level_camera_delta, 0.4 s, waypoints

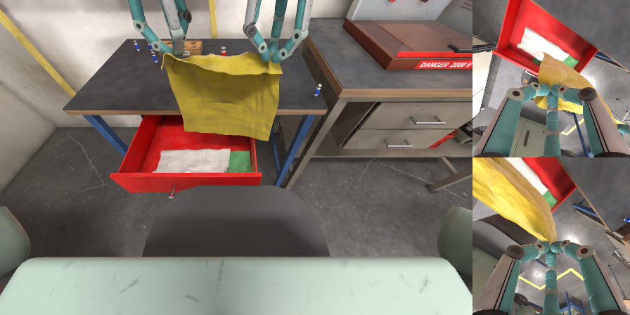R 65 137 327, 0 100 0, 97 0 26, 3, tips 0 -10 145, 7 3 143, -9 5 144. L -116 138 341, 0 100 0, 50 0 87, 0, tips 0 8 144, 8 -6 144, -6 -1 142. Base. Head 0 55. Camera 1185, 0 82 57, 100 0 0

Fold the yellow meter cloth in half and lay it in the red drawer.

R505501505499500500497t500510495i490495495m512494493 L505500505499500500499t500493496i490507494m509502495 B497599499
